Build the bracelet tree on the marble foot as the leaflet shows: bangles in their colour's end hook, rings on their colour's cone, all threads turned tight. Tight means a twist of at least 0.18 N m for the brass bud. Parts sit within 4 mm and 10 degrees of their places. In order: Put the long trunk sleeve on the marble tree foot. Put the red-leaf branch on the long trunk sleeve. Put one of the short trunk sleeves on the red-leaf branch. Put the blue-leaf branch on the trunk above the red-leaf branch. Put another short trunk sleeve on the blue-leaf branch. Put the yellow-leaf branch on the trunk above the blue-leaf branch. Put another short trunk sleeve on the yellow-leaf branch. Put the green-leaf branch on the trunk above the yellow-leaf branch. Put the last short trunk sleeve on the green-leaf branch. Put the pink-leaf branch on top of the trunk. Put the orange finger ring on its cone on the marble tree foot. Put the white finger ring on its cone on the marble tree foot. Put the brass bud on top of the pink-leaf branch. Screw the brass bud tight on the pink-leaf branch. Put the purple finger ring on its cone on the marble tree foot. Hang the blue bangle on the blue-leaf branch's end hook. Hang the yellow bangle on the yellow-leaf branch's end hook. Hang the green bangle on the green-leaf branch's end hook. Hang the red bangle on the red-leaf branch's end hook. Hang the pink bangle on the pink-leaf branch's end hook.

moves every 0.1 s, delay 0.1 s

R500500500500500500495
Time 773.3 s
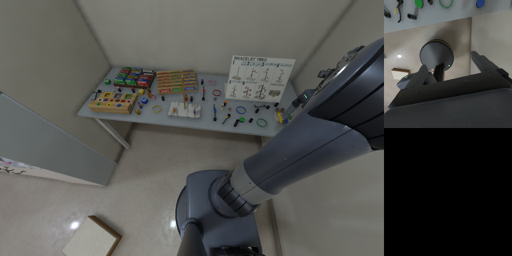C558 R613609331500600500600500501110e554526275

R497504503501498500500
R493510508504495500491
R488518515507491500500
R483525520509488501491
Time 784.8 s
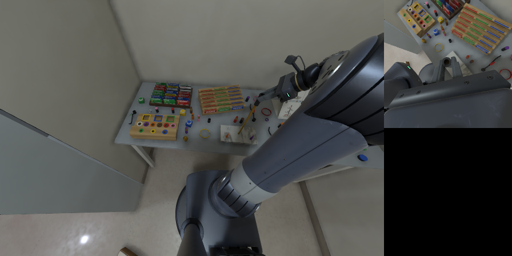C558 R575603353447580530551501586019e553526277

R500520499
R500530500
R500540500
R500544500
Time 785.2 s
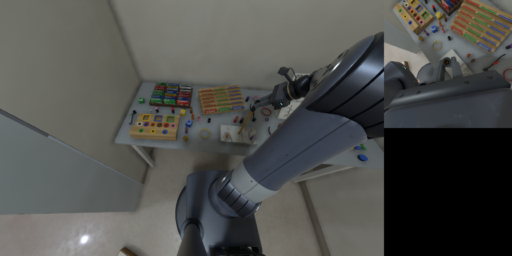C558 R575615353447579530551501586019e555527280

R500547499
R500549499
R500548500
R500547500
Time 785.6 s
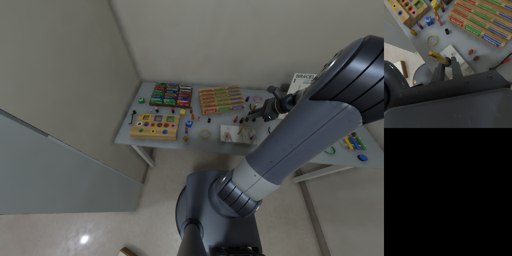C558 R575639353447579530551501586019e565533290

R500547500
R500547499
R500545499
R500538499
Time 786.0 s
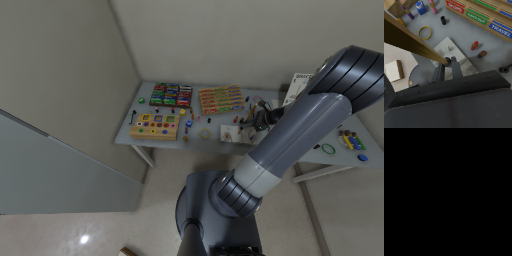C558 R575660352447580530551501586019e575542301

R500529499
R500521500
R500514500
R500506499
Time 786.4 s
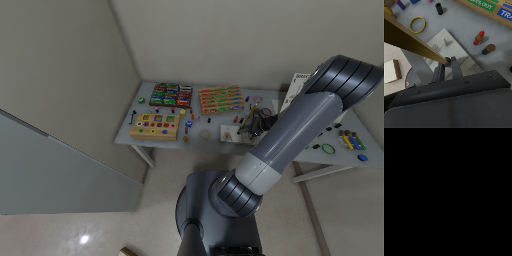C558 R575670352448580530551501586019e580548306

R500501499
hold
hold
R499500500500500500514
hold
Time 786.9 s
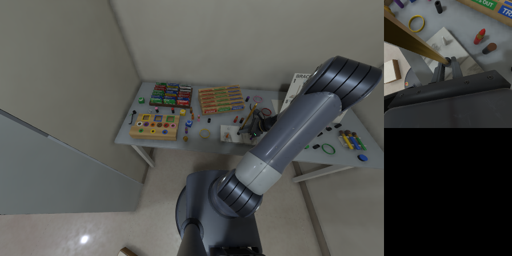C558 R575670352448580530551501586020e580548307

hold
hold
R503495497
R509487494
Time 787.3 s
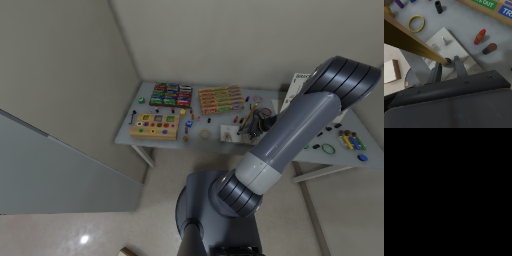C558 R575670353448580530551501586033e580548307

R517480495500502500500
R526476499500507500500
R532477504500512500500
R534482509500515500500
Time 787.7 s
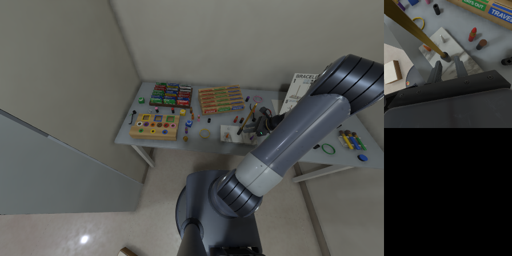C558 R583663351449580533555501584033e580544301

R532488515500517500500
R527495520500518500500
R523500524500518499503
R521504527501517499500
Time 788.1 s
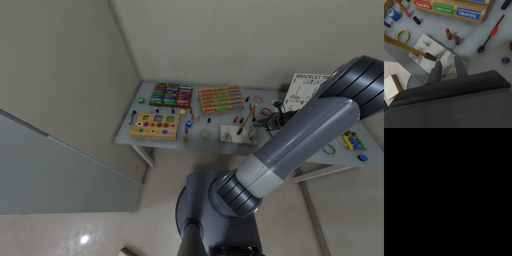C558 R598657359460580545576501565033e582544299

R518507530501517500503
R515510531500517500500
R515511533500517499500
R514512532500517499500
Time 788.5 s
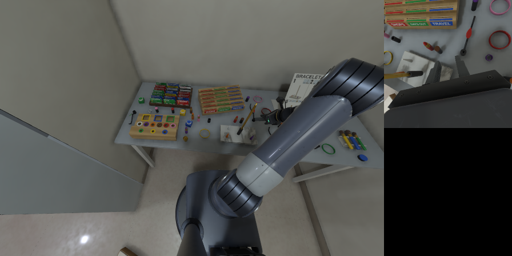C558 R605660370472580553589501546038e583547303

R511510527500515500503
R508507520501511500500
R505504512501507499500
R502502506
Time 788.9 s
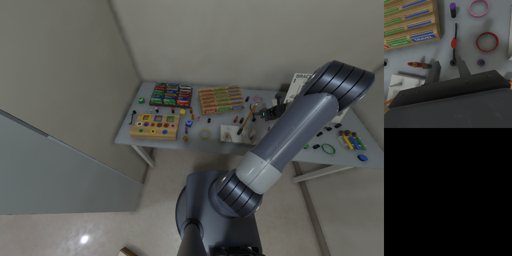C558 R610665383485580558597500524041e583552310

hold
R500500500500500500500
R500499499
hold
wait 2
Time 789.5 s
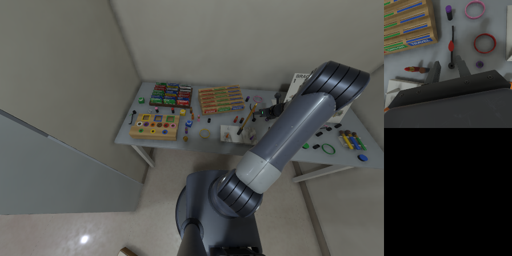C558 R611666384486580559597500523041e583553310

hold
hold
R499499499
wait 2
R500499499
hold
R500501499
R499508499
R499516498
R500521498500501500500
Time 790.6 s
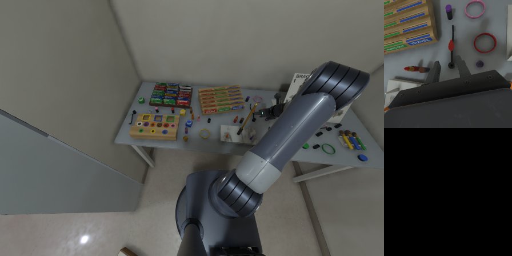C558 R611668384486580559597500523041e585555311

R500522499
R500522499
R500521499
R500519499
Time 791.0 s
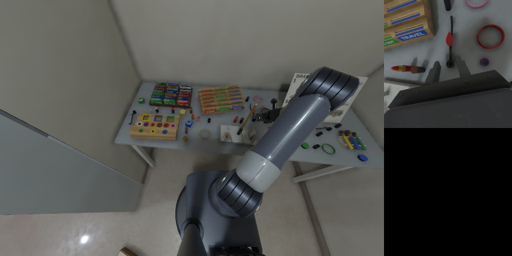C558 R611678383487580559598500522041e588561315

R499517500
R499510500
hold
hold
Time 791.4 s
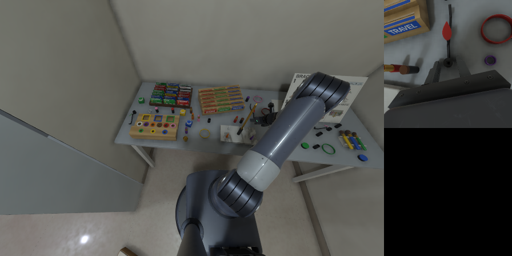C558 R611684383487580559598500522041e590564317

R500499499500500500477
hold
hold
hold
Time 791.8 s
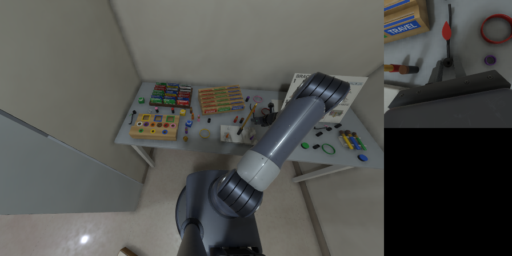C558 R611684383487580559598500522023e590564317

hold
hold
R499499499500500500494
hold
R500499500
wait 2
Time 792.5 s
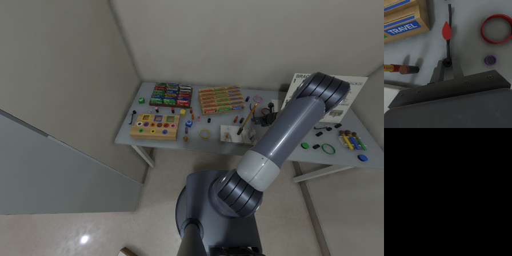C558 R611684383487580558598500522022e590564317

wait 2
R500488499
R499475499
R499461498500501500500
R499453497500503500500
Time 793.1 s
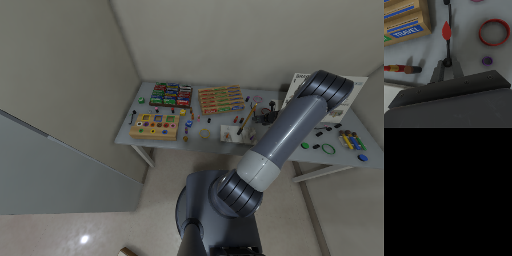C558 R611677383487580559598500522022e586557313

R498451493500509500500
R496453490500514500500
R495457487500517500500
R495462486500518500500
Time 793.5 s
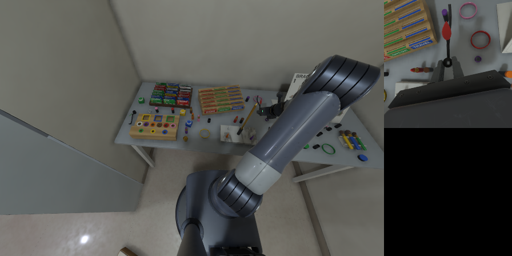C558 R610658381495580560600500509022e578546305

R496463486500518500500
R496464486500518500500
R496464486500518500500
R495463485500519500500
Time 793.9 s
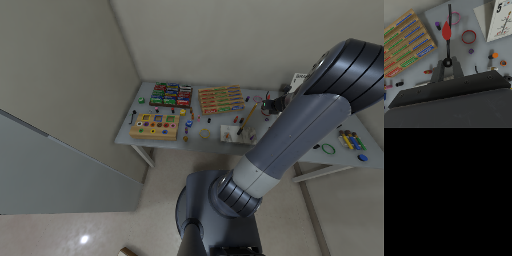C558 R608642375511580559598500482022e565534294

R495464485500519501500
R495464485500519501500
R496464485500518500500
R496464484500518500500
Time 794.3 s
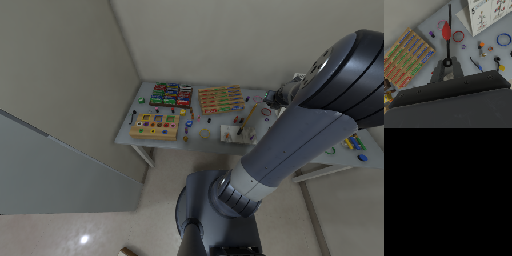C558 R606624367529580553588500452022e550526278

R496465484500519500500
R495465485500519500500
R493468485500519500500
R489472485500520500500
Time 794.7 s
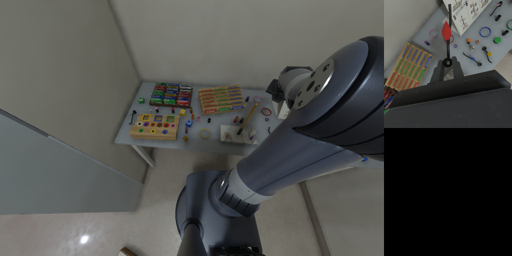C558 R603608361542580543571500430022e542524267

R485479488500519500500
R481485490500518500500
R475493491500518500500
R470499492500519500500
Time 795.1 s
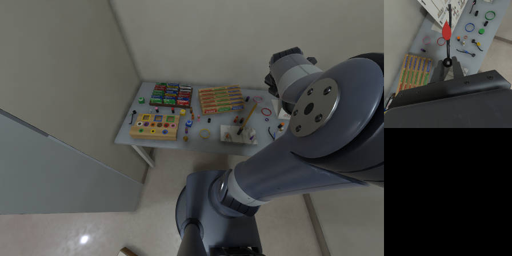C558 R596600355553580529549500413022e539524263

R467504493500519501500
R467507494501517501500
R473507496501514500500
R481505497500510500500
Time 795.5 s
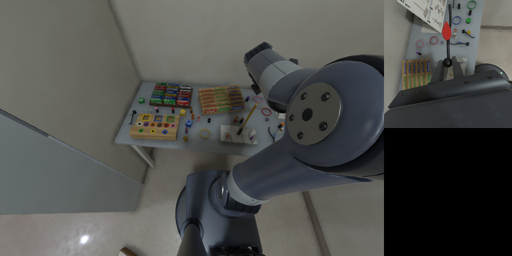C558 R583601353558580516526500403022e539524265

R490502498500505501500
R496501499
hold
hold
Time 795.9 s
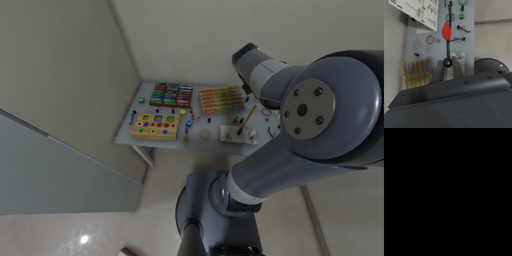C558 R577602352559580510517500401022e539524268

hold
hold
R500500500500501500500
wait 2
R501499499
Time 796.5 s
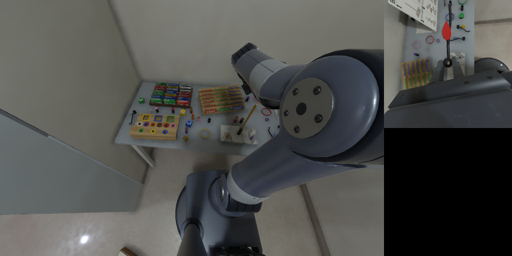C558 R577603352559580510516500401022e539524268

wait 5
R501500500
hold
hold
hold
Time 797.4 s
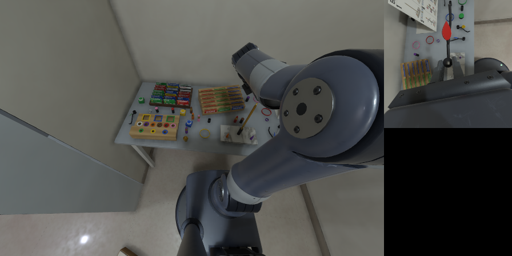C558 R578602352559580510516500401022e539524268

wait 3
R499506500
R499512500
R499515500
R500515499
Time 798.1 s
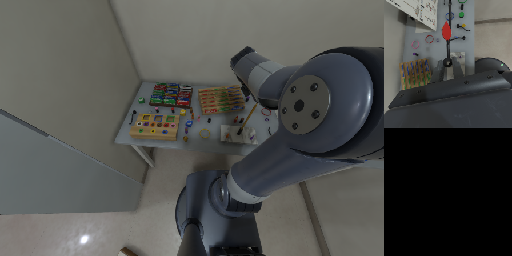C558 R577606352559580510516500401022e539524269

R500514499
R501514500
R501516500
R500518499
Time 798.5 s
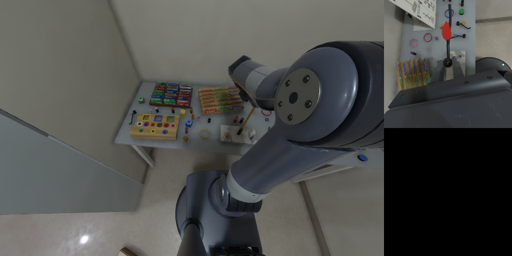C558 R577614352559580510516500401022e539524273

R500526500
R500535500
R501542500
R501544500
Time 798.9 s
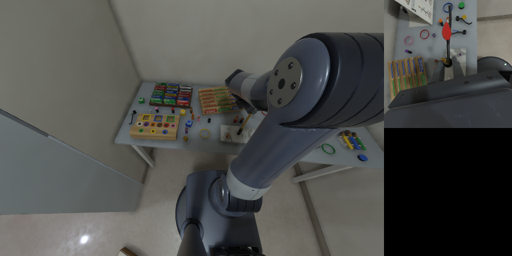C558 R577628352560580510516500401022e540526282

R500545500
R500546500
R500545500
R500543500
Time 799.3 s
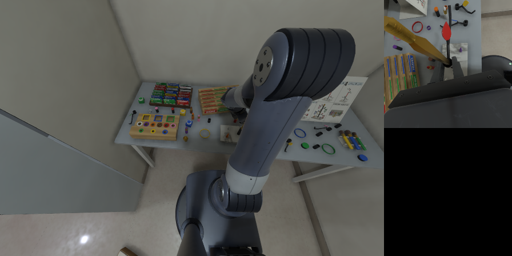C558 R577649352560580510516500401022e540532299

R500534500
R500527500
R500518500
R500513500
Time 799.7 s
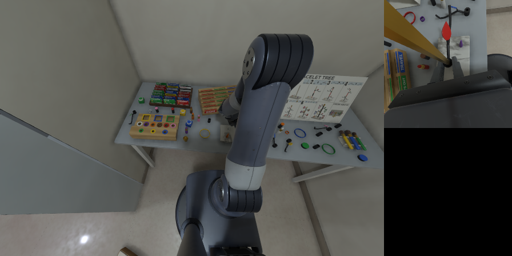C558 R577661352560580510516500401022e541538310

R500507500
hold
hold
R500500500500500501513
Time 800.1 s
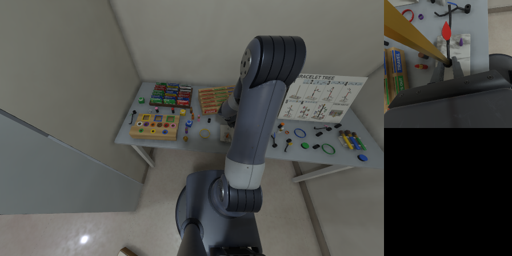C558 R577663352560579510516500401022e541539312

hold
R501500499
hold
R497494498
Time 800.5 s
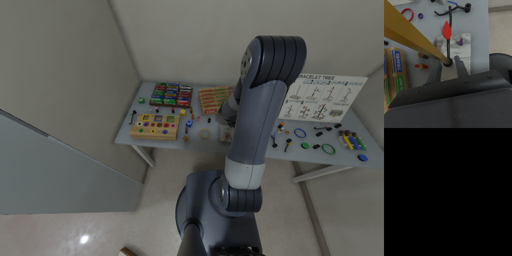C558 R577663352559580510516500401035e541539312

R490486498
R486481489
R485482473500501500500
R496488462500503500500
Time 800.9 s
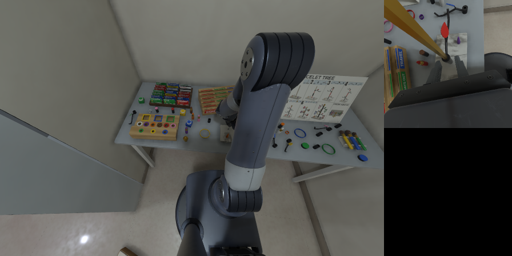C558 R572656346559580509515500401035e538534303

R515494460500504500500
R532498465499505500500
R543500475499505500500
R550500483500504500500
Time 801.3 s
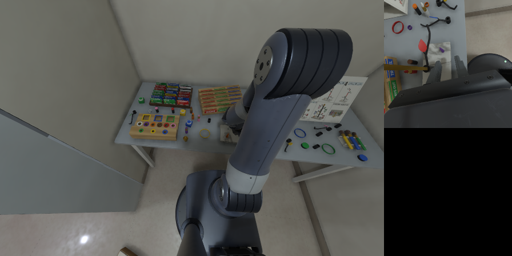C558 R583655332560580505509500400035e544530295

R552500488500504500500
R553499490500504500503
R553499492500504499500
R553499492500504499500
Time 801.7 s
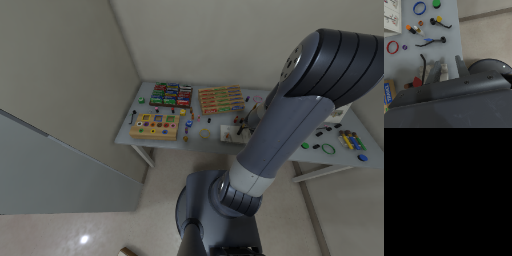C558 R606655327560580502503500400038e555531294

R552500492500503499500
R553499491500503499500
R552499491500504500500
R553500492500504500500
